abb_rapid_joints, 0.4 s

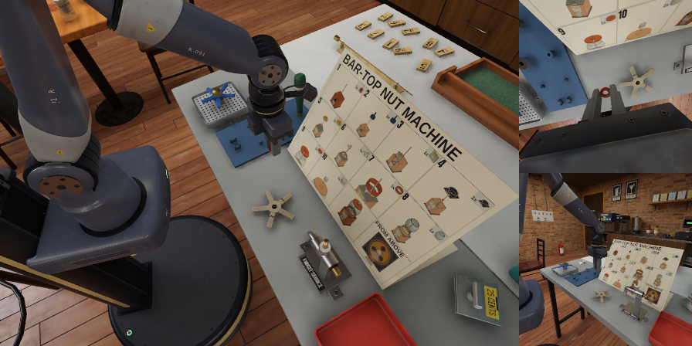R joints -3 30 98 0 52 -13, 463 24 126, -1 0 -100, 28 -96 0, 18. Torso joints 475. Base. Camera 400 -405 646, 3 57 -82, 97 -20 -11
MoveAbsJ [-3.2,30.1,97.7,0.1,52.5,-13.2], vmax, fine, tool0;
g_MoveTo 18.5;
Set_torso [474.6];
Set_base [0.0,0.0,0.0];

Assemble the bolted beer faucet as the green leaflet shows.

MoveAbsJ [11.9,29.3,90.7,-0.5,60.3,-28.0], vmax, fine, tool0;
g_MoveTo 0.5;
Set_base [0.1,0.0,0.0];
